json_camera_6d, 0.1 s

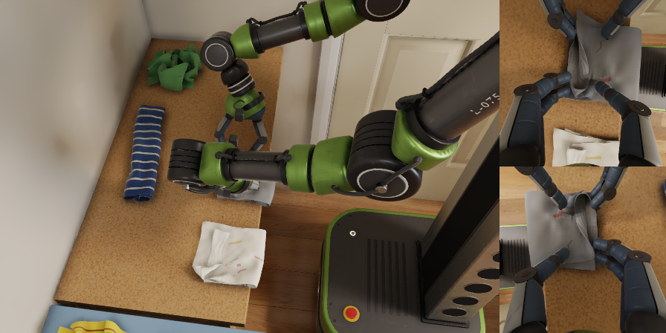R -28 -34 1120, -16 90 41, -99 -17 0, 35, tips 0 -27 145, 12 24 146, -12 25 147. L -41 37 1072, -2 14 99, 99 17 0, 35, tips 0 27 146, 12 -25 146, -12 -26 146. Base. Camera 1697, -3 -57 -82
{"right": {"position": [-0.028, -0.034, 1.120], "rotation": [-0.070, 0.401, -0.913, -0.985, -0.172, 0.000], "gripper": 0.035, "thumb": [0.000, -0.027, 0.145], "index": [0.012, 0.024, 0.146], "middle": [-0.012, 0.025, 0.147]}, "left": {"position": [-0.041, 0.037, 1.072], "rotation": [0.171, -0.975, 0.140, 0.985, 0.172, -0.004], "gripper": 0.035, "thumb": [0.000, 0.027, 0.146], "index": [0.012, -0.025, 0.146], "middle": [-0.012, -0.026, 0.146]}, "base": [0.000, 0.000, 0.000]}

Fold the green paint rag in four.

{"right": {"position": [-0.038, -0.035, 1.121], "rotation": [-0.037, 0.406, -0.913, -0.977, -0.207, -0.052], "gripper": 0.041, "thumb": [0.000, -0.029, 0.145], "index": [0.012, 0.029, 0.146], "middle": [-0.012, 0.028, 0.146]}, "left": {"position": [-0.050, 0.036, 1.073], "rotation": [0.201, -0.970, 0.138, 0.976, 0.210, 0.055], "gripper": 0.041, "thumb": [0.000, 0.030, 0.146], "index": [0.012, -0.029, 0.146], "middle": [-0.012, -0.029, 0.146]}, "base": [0.000, 0.000, 0.000]}
